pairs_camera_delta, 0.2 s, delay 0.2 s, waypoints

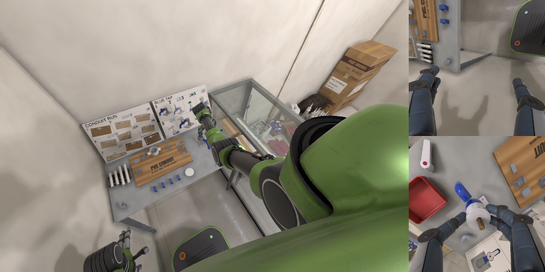R 9 -5 1056, -17 58 79, -98 -13 -12, 32, tips 0 -25 144, 12 24 147, -12 24 147. L -295 467 636, -21 23 95, 43 89 -12, 126, tips 0 75 145, 12 -74 147, -12 -74 147. Camera 983, 0 -60 -80

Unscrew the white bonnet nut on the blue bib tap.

R: position x=-1 y=-2 z=+0 rotation rx=+0.3 ry=-31.5 rz=-42.4 grip=-14 thumb thumb_x=+0 thumb_y=+29 thumb_z=-13 index index_x=+0 index_y=-22 index_z=-8 middle middle_x=+0 middle_y=-23 middle_z=-9 | L: position x=+0 y=+0 z=+0
